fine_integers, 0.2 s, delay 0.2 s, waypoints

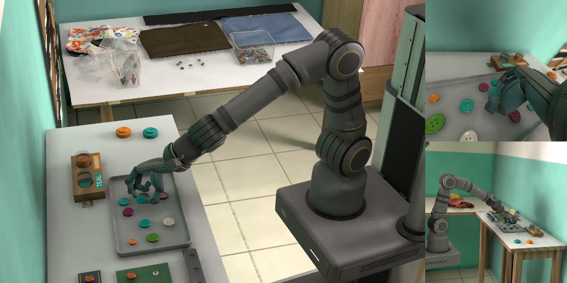R 544 -22 26, 38 25 -89, 55 -83 0, 11, tips 14 22 91, 15 54 91, 5 36 59. Base. Camera 758 931 847, -30 -76 -57, -93 37 0
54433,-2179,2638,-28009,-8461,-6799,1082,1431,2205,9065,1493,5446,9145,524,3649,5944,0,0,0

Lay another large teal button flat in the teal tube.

60639,-9065,5681,-28025,-8496,-6918,737,1425,2450,8937,1550,5080,9006,526,3654,5610,-25,-20,1
